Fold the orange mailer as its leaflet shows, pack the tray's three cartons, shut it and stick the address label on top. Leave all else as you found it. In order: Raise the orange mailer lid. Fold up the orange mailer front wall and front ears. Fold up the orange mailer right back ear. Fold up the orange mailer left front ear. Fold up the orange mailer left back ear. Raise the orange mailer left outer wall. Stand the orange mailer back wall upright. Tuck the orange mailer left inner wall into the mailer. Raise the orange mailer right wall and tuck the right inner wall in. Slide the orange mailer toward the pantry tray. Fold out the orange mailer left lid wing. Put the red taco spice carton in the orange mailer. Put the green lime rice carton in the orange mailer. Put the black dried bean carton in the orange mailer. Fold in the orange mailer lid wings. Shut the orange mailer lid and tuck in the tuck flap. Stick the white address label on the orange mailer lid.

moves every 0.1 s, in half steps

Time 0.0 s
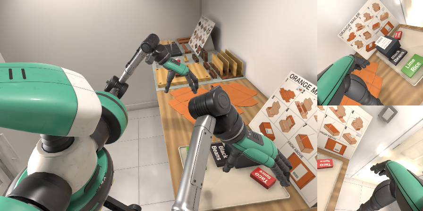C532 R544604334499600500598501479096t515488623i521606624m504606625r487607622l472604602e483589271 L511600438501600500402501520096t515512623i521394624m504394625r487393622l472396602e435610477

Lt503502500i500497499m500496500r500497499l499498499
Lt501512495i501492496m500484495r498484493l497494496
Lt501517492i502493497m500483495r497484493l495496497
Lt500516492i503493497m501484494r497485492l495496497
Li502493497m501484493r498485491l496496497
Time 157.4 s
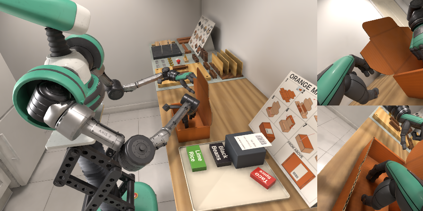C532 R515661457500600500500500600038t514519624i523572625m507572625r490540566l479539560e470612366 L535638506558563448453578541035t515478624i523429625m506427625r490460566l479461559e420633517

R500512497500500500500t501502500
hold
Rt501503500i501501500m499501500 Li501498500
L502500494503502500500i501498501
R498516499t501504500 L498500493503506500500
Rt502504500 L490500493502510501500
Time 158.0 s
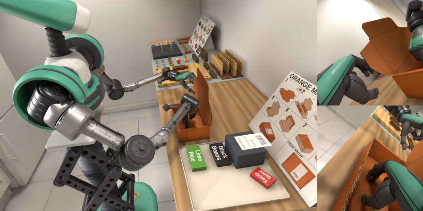C532 R515661457500600500500500600039t514519625i524572625m506573625r490540566l479539560e470612366 L535638505557563447454578543036t515478624i523428626m506427625r490460566l479461559e420633517

Rm501500500 L478500489502514501500
Rt502505500 L471496486502514501500i502499500
Rt502506500 L463490480i502498500
L461484472
Rt502506499 L463482463
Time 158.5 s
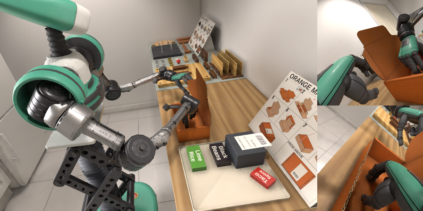C532 R515661457500600500500500600038t515520625i524573625m507573625r490540566l479539560e470612366 L526636500553563443457578546036t515478624i524428626m506427625r490460566l479461559e415633518

R497518498t502506499 L469484458
Rt502506499i499500500 L482488457
Rt502507499 L491492458e483504493
Rm499500500 L499496464i500497499e490504493
L497498473e492504494
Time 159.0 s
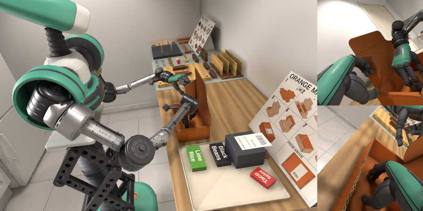C532 R515661457500600500499500600038t514520624i524573625m507573625r490540566l479539560e470612366 L522633491553563443457577546035t515478624i524429625m506427625r490460566l479461559e409635516

Rt503508500 L489500487i500496500e486504495
R498516499 L478502499e476502499
L468500514
L462498522
Ri500499500 L457496528
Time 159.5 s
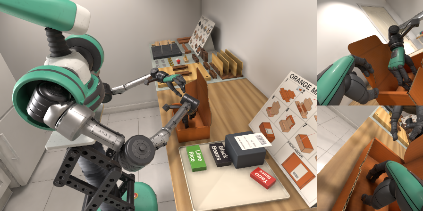C532 R515661456500600500499500600037t514521625i523573625m506573625r490540566l479539560e470612366 L515633492553563443457577546037t515478624i524425625m506427625r490460566l479461559e403635516

L459498529
Rm501500500 L473498527505504504500i500502500
Rt503508499i500498500 L489494525510508507500
L496492529516512512500
L495490534519514514500
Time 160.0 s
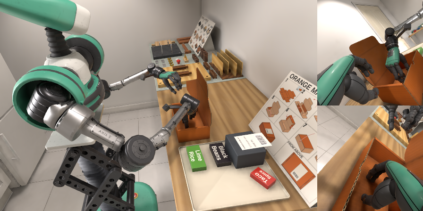C532 R515661456501600500500500600037t515521625i524573625m507572625r490540566l479539560e470612366 L509632499546571446456571555036t515479624i524427625m506427625r490460566l479461559e399633522

Rt503508499 L492488534523516517500
L492488534523516517500
Rt504508499 L493488537523516517500
Ri500497500 L493488537523516517500
Rt504508498 L492490534521516515500
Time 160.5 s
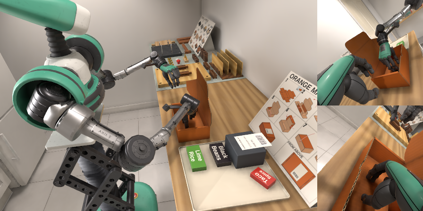C532 R515661457501600500499500600037t515521625i524573626m507572625r490540566l479539560e470612366 L506629508528586457456552574036t515479624i524427625m506427625r490460566l479461559e405624536

L493492530519514514500
L495494524516510512500
R498516496t500502500 L498494516511508508500
Rt498495501i500501500 L500496507
Rt497493501
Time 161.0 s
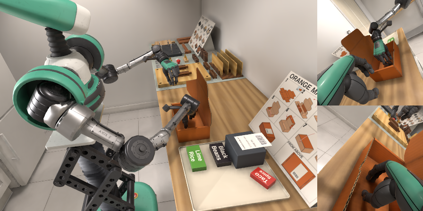C532 R515662457500600502500498600028t518528623i523570625m507572625r490540566l479539560e469612366 L504628513519591464459541581036t515479624i524427625m506427625r490460566l479461559e410618542

Rt496492502i500502501m499501501
Rt496490502
Rt495489502i501503501
Rt495489502
Rt495489501i501504500m500502500
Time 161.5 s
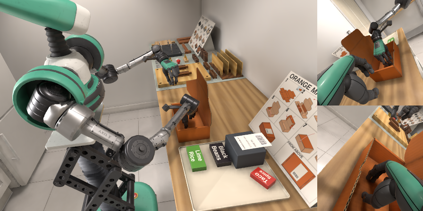C532 R515661457500600501500499600032t516525624i524571625m506572626r490540566l479539560e470612366 L504628513519591464459541581036t515479624i524427625m506427625r490460566l479461559e410618542

Rt496489501 L504502498
Rt496489501
Rm501501500
Rm501500500
Rt497493500i500501500
R502514494t498495500i500502500m500502500
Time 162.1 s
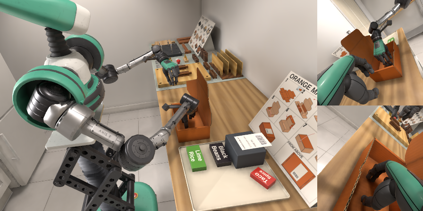C532 R515661457500600500500500600042t514517624i524574625m507574625r490540566l479539560e470612366 L504628513519591464459541581036t515479624i524427625m506427625r490460566l479461559e410618542

R502510494t500491500i500509500m500509500
R502494494500502500500t501486500i500516500m500516500
R504472495500504500500t501485500i500517500m500517500
R505438496503508500500t501489500i500513500m500513500
R506412495502512501500t500495500i500505500m500505500
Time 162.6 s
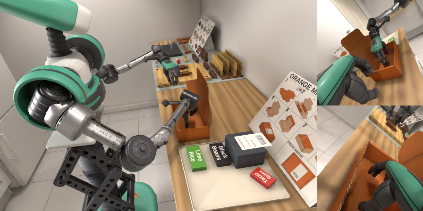C532 R516654456500600500504500600076t515502625i524593625m507593625r490540566l479539560e470611364 L505628513519591464459541581036t515479624i524427625m506427625r490460566l479461559e410618542

R505404494500516500500
R508408493500522500500i500499500
R505434489500528500500t500501500
R505466486500532500500
R502492484500536500500
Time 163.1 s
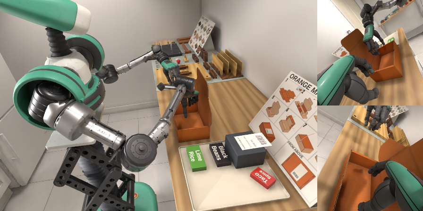C532 R517637454501600500526500596077t515501625i524592625m507593625r490540566l479539560e472606360 L505628513519591464459541581036t515479624i524427625m506427625r490460566l479461559e410618542

R500500483500538500500
R500500483500538500500
R502500484500536500500
R502500484500536500500e493502485
R502500484500538500500
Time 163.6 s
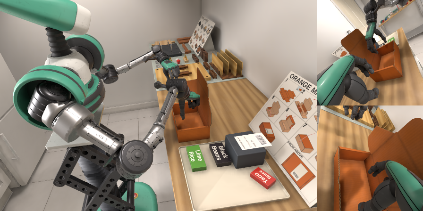C532 R518637449501600500556499583076t515501625i524592625m507593625r490540566l479539560e470608355 L505628513519591464459541581036t515479624i524427625m506427625r490460566l479461559e410618542

R502500484499538502500
R500500483499536502500 L500498500
R500500483500536500500
R500500483500538500500
R502500484500538500500 L500500500
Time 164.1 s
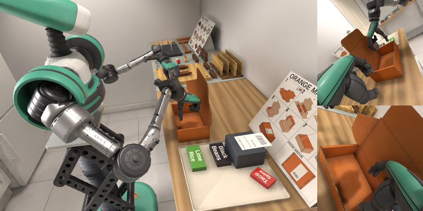C532 R518637445500600500580500560076t515501625i524592625m507593625r490540566l479539560e468610354 L505628513519591464459541581036t515479624i524427625m506427625r490460566l479461559e410618542

R502498484500536500500
R502500484500536500500
R501500486500538500500
R501500486500538500500
R500500483500536500500
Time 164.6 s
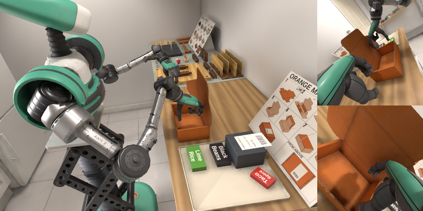C532 R518637441500600501595500530076t515501625i524592625m507593625r490540566l479539560e467612356 L505628513519591464459541581036t515479624i524427625m506427625r490460566l479461559e410618542

R502500474499536502500
R502500460499536502500
R505500436498528499500e488496466
R508500412498518499500e476488435
R510500395e464482417
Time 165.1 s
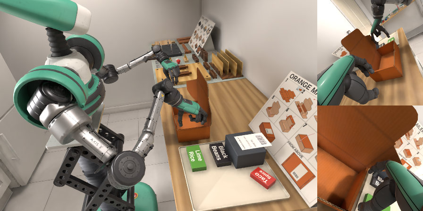C532 R519637426500600500600500507076t515501625i524592625m507593625r490540566l479539560e463612350 L505628513519591463459541581036t515479624i524427625m506427625r490460566l479461559e410618542

R509500390e456476411
R516500393500498500500e457470414
R532498399500494500500
R552494412499486502500
R573492424499480502500
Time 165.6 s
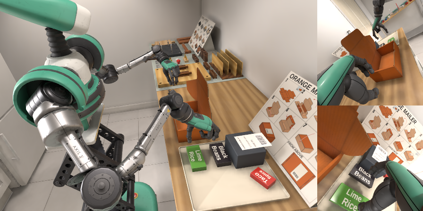C532 R527637401500600500599500513076t515501625i524592625m507593625r490540566l479539560e453605331 L505628513519591464459541581036t515479624i524427625m506427625r490460566l479461559e410618542

R586490437500478500500
R592490446501476498500
R594488450501474498500
R594488450500474500500
R594490450500474500500
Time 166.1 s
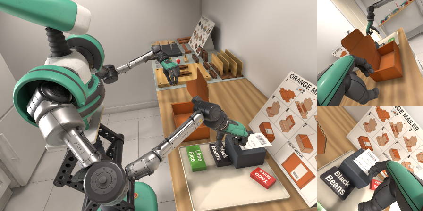C532 R550634386499600500594501534076t515501625i524592625m507593625r490540566l479539560e458600331 L505628513519591464459541581036t515479624i524427625m506427625r490460566l479461559e410618542

R594490450501474498500
R593498451500474497500
R591508453498474499500
R577530462498478499500
R557554473501484498500
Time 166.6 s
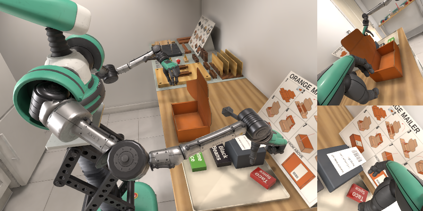C532 R571635375499600500585500552076t515501625i524592625m507593625r490540566l479539560e471595343 L505628513519591464459541581036t515479624i524427625m506427625r490460566l479461559e410618542

R533566485498490499500
R514560495498494499500
R502540501
hold
hold
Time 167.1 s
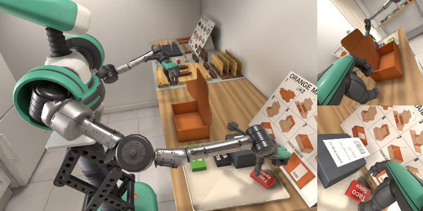C532 R575647372500600500583500556076t515501625i524592625m507593625r490540566l479539560e474596350 L505628513519591464459541581036t515479624i524427625m506427625r490460566l479461559e410618542

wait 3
R500500500
hold
hold
R498500499
R498514499t500504500i500495500m500495500
R498532499
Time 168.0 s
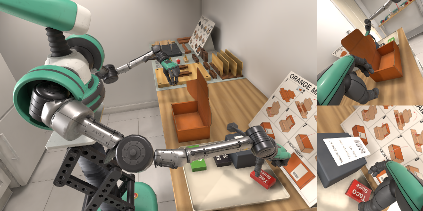C532 R575649372500600500583500556072t515503625i524590625m507590625r490540566l479539560e474597350 L505628513519591464459541581036t515479624i524427625m506427625r490460566l479461559e410618542

R498546499i500495500m500495500
R498548499t500504500i500495500m500495500
R498542499t500504500i500495500m500495500
R500530500500498500500i500495500m500495500
R501516498t500504500i500495500m500495500
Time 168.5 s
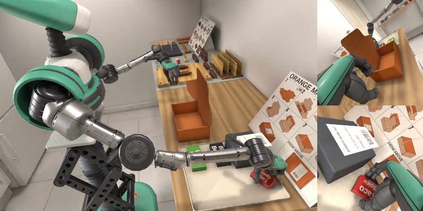C532 R575659372500600500582500557060t515508625i524583625m507583625r490540566l479539560e474599353 L505628513519591464459541581036t515479624i524427625m506427625r490460566l479461559e410618542

Rt500504500i500495500m500495500
R500500500t500504500i500495500m500495500
Rt500504500i500495500m500495500
Rt500504500i500495500m500495500
Rt500504500i500495500m500495500
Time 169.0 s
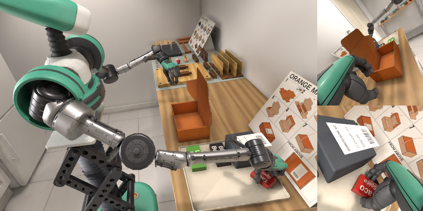C532 R575659372500600500582500557046t515514625i524575625m506575625r490540566l479539560e475599354 L505628513519591464459541581036t515479624i524427625m506427625r490460566l479461559e410618542

Rt500504500i500495500m500495500
Rt500505500i500495500m500495500
Rt501500500i499500500m500495500
Rt501505499i499498499m500499499
Rt501510499i499496499m500498499r500500498l500500498
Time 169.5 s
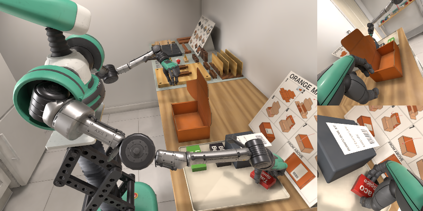C532 R575659372500600500582500557042t515515624i523572625m507572626r490540566l479539560e475599354 L505628513519591464459541581036t515479624i524427625m506427625r490460566l479461559e410618542

Rt500514498i500494499m500496498r500500497l501500497
R499496502
R496478502i499492499m499493498r500500497l501501497
R490458503r500500497
R485434507l500500498e485492459
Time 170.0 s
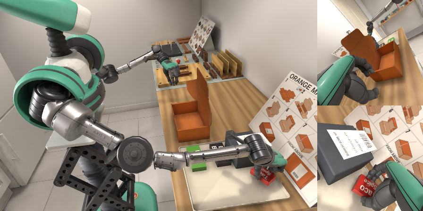C532 R574655372500600500582500557040t515516624i523571626m506571625r490540561l479540556e473599351 L505628513519591464459541581036t515479624i524427625m506427625r490460566l479461559e410618542

R480418510t501513498r500500497l500500498e484486454
R473404513500498500500e484482454
R465406517500496500500r500501497l500501498e484482458
R448420527500486500500
R430444538502476501500
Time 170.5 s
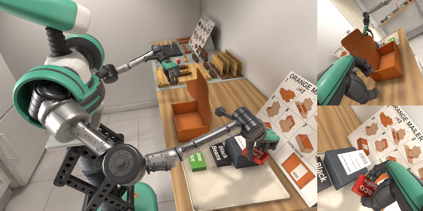C532 R565633378501600499578500562040t515516624i523571626m506571625r490541558l479541553e468595340 L505628513519591464459541581036t515479624i524427625m506427625r490460566l479461559e410618542

R416476543502468501500r500501498l500501498
R412496545502464501500
R411508547500462500500
R412510549500462503500r499502499
R412510549500462503500
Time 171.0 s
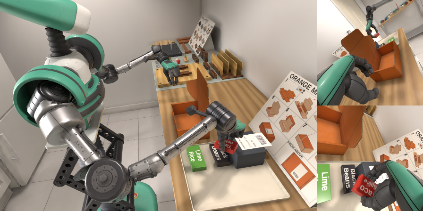C532 R545632389501600500559500581040t515516624i523571626m506571625r490542556l478541551e459598331 L505628513519591464459541581036t515479624i524427625m506427625r490460566l479461559e410618542

R413510548502462501500
R413510548500462500500
R415510552502462501500
R426508567502464501500
R441508583502468501500e516512522
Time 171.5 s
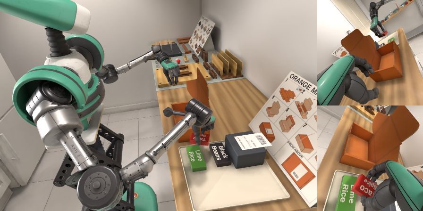C532 R522635405500600500527500596040t515516624i523571626m506571625r490543556l478542551e454601329 L505628513519591464459541581036t515479624i524427625m506427625r490460566l479461559e410618542

R463504597500476500500
R483502604500482500500
R492500608500484500500
R492500608500486500500
R491500607500486500500
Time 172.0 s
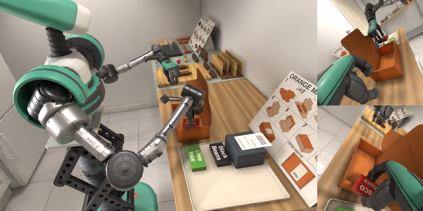C532 R518636429500600500512500599040t515516624i523571626m506571625r490543556l478542551e465605344 L505628513519591464459541581036t515479624i524427625m506427625r490460566l479461559e410618542

R492500606502486501500
R494498607503486500500
R494500607501486498500
R492500608500486500500
R493504604500486500500
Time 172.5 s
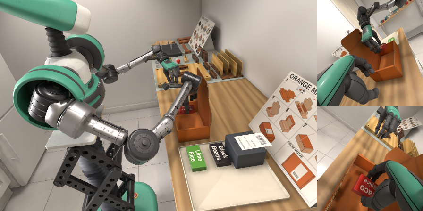C532 R517636459499600500499500600040t515516624i523571626m506571625r490543556l478542551e474606366 L505628513519591464459541581036t515479624i524427625m506427625r490460566l479461559e410618542

R493524591501488498500
R494548572501492498500
R496570542501496498500t500512498
R499582514
R500576500
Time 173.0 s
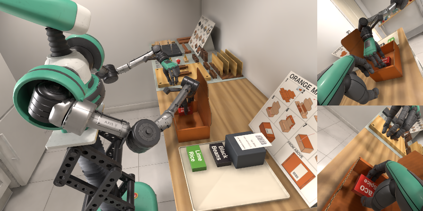C532 R516649472500600500493500600040t514516624i523571626m506571625r490543556l478542551e474608380 L505628513519591464459541581036t515479624i524427625m506427625r490460566l479461559e410618542

R500560500
R500542500
R500530500m501495499
R500516500
hold
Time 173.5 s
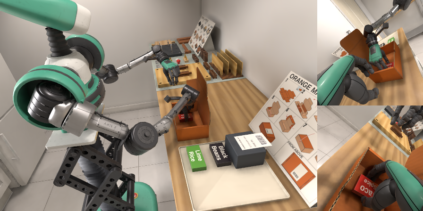C532 R516659472500600500493500600040t514516624i523571626m507571625r490543556l478542551e472611381 L505628513519591464459541581036t515479624i524427625m506427625r490460566l479461559e410618542

hold
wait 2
R500498497t501510499i500495499m499496499
R501498496t500503500i500498500m500499500
R500496493t500499500i500501500m500501500
R500492493t500499500i500501500
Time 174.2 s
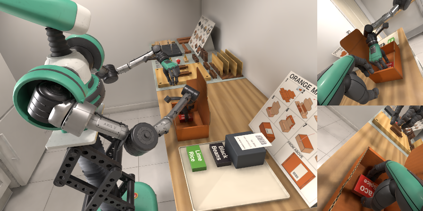C532 R516659471500600500493500600043t514514624i524572626m507572626r490543556l478542551e472611380 L505628513519591464459541581036t515479624i524427625m506427625r490460566l479461559e410618542

R500476493t500498500i500502500m500502500
R502458491t500498500i500503500m500503500
R501436481t500495500i500507500m500507500r500499501l500499501e515478476
R500426470500502500500t501491500i500513500m500513500r500499502
R500434460500512500500t501486500i500516500m500516500r500498506l501498505
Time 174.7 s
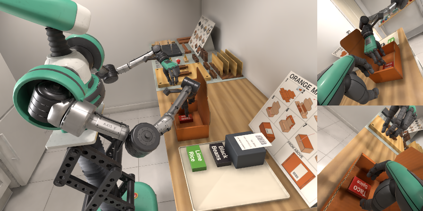C532 R516646466501600500495500600060t514508624i524582626m507583626r490542557l478541552e474608375 L505628513519591464459541581036t515479624i524427625m506427625r490460566l479461559e410618542

R499454454499524502500t501484500i500518499m500518499r500499504l501499504
R497464450499532502500t501488500i500513499m499513499r500498507
R496468448500536500500t501495500r500499505l500500502
R497474446500538500500i500503500
R499480444502538501500t500501500m500501500r500500502l500500502
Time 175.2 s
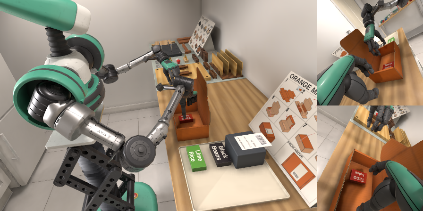C532 R516637453501600500524500597089t515494625i524599625m506598625r490540565l478539557e471608361 L505628513519591463459541581036t515479624i524427625m506427625r490460566l479461559e410618542

R499490444500536503500
R501496444500536500500r500500501l501500502
R501500444500536500500
R501500444500538500500
R501500444499538502500l500500501
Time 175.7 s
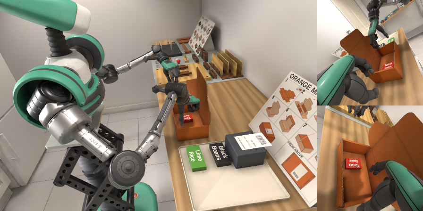C532 R515636439500600501554499584089t515495624i524599625m506599625r490540566l479539559e464609348 L505628513519591463459541581036t515479624i524427625m506427625r490460566l479461559e410618542

R500502446499538502500
R503500445500536500500
R503502445500536500500
R503502445499536502500
R503502448499538502500
